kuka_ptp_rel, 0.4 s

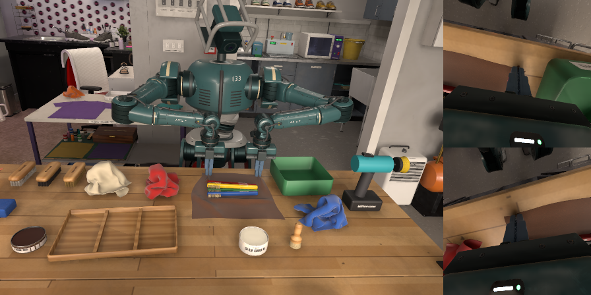R joints 85 24 -98 120 80 -84 98, 322 -38 13, 1 0 -100, 0 100 0, 2. L joints 87 48 -101 131 79 -82 84, 319 156 13, 0 1 -100, 1 100 1, 2. Torso joints 392. Base. Camera 1350 -55 604, -90 5 -43, 3 100 6

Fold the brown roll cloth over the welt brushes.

R: PTP_REL {A1 0.49, A2 0.06, A3 0.58, A4 -0.02, A5 0.74, A6 -0.42, A7 -0.22}
R: GRIP(3.7)
L: PTP_REL {A1 0.47, A2 0.47, A3 0.63, A4 0.29, A5 0.80, A6 -0.08, A7 -0.32}
L: GRIP(4.1)
